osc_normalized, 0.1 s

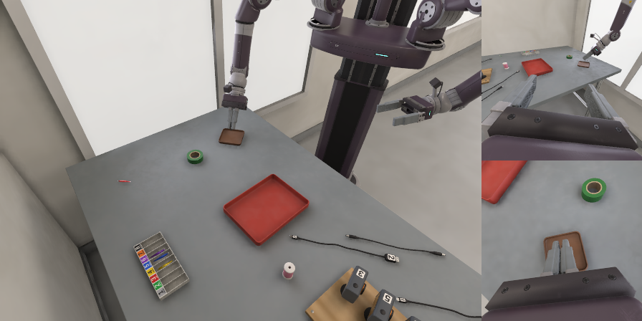R 507 -357 881, 61 20 -77, 30 -95 0, 6. L 334 166 1022, 61 -77 -19, -79 -59 -16, 94. Base. Camera 1262 133 1541, -63 -37 -69, -51 86 1

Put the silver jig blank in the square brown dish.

[0.030, 0.006, -0.038, 0.000, 0.000, 0.000, 1.00, 0.000, 0.000, 0.000, 0.000, 0.000, 0.000, -1.00, 0.000, 0.000, 0.000]
